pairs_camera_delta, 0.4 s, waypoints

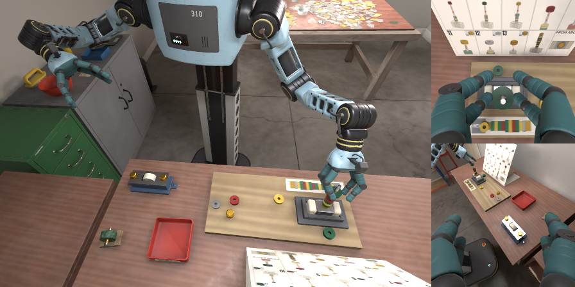R -392 -168 682, 70 71 7, -65 67 -36, 112, tips 19 -66 131, 19 66 131, -19 66 131, -19 -66 131. L 350 141 626, -3 95 30, -99 -6 11, 26, tips 19 21 131, 19 -21 131, -19 -23 131, -19 23 131. Base. Camera 775, -6 -64 -76

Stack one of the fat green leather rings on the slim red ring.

R: position x=+0 y=+0 z=+0 | L: position x=+1 y=+20 z=+24 rotation rx=+0.0 ry=+0.0 rz=-0.1 grip=+1 thumb thumb_x=+0 thumb_y=+0 thumb_z=+1 index index_x=+0 index_y=-1 index_z=+0 middle middle_x=+0 middle_y=+10 middle_z=-3 ring ring_x=+0 ring_y=-10 ring_z=-3 | base forward=+0 left=+0 turn_left=+0.0
